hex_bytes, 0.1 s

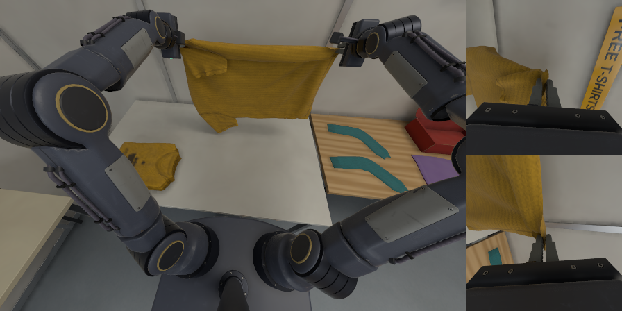R 378 245 615, 9 45 89, 5 -90 44, 5. L -194 246 672, 10 45 89, 4 -90 44, 7. Base. Head 6 56. Camera 795, 0 83 56, 100 0 0

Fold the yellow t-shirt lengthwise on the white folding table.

7FE7397DE872802802FFF80473F7CC8737FF7FFF44800800800800800
